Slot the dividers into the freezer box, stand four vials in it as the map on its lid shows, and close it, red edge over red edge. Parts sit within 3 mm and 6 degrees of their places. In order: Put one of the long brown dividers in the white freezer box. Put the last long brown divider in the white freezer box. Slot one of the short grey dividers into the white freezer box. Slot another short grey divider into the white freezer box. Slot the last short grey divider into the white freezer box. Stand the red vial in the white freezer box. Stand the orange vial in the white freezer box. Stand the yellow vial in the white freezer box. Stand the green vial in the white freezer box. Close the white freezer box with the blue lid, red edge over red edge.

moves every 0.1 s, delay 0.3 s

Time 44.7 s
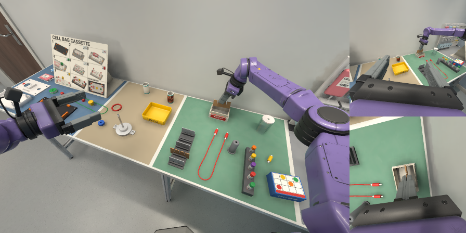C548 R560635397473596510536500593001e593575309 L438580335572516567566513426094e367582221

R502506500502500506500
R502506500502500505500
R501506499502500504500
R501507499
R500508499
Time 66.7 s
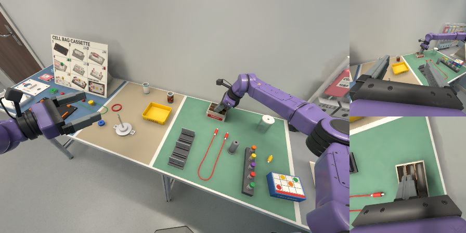C548 R556646392465592517544500590001e601581304 L438580335572516567566513426094e367582221

R500501500500500500514
R500501500500500500509
hold
hold
R500497500
R500488500
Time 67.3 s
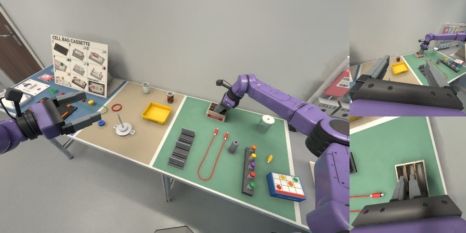C548 R556646392465592517544500590010e601581304 L438580335572516567566513426094e367582221

R497477498
R490464492500499500500
R478458482501498501500
R463462471501497502500
R450472460501497502500
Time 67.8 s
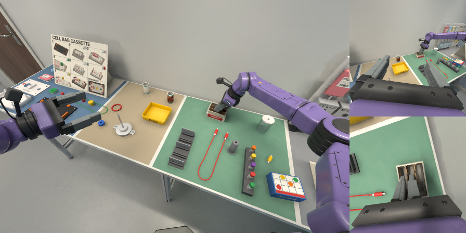C549 R555641391465592517544500590010e602579304 L438580335572516567566513426094e367582221

R442483454500497502500
R439492451500497503513
R438501451500497503500
R440508452501497503500e498507501
R447513457501497503500e496510503
